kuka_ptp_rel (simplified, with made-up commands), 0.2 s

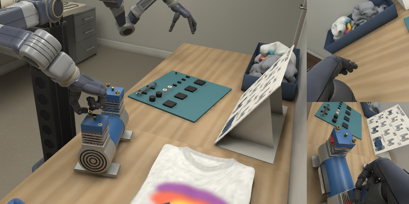R joints 84 86 -82 69 119 -87 -75, 424 -466 978, -1 0 -100, 50 87 0, 0, tips 17 36 106, 19 54 109, 6 45 69, -10 42 62, -21 40 56. L joints 93 47 -51 116 49 -98 5, 373 448 975, 0 0 -100, -97 -26 0, 96, tips 15 12 123, 21 -106 124, 4 -106 125, -13 -107 122, -28 -104 102. Torso joints 556. Base. Camera 858 -1070 1425, -33 81 -49, 91 40 5

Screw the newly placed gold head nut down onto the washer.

R: SET_thumb({thumb_x -1.1, thumb_y -8.2, thumb_z 2.9})
R: SET_index({index_x -1.5, index_y 8.1, index_z 2.7})
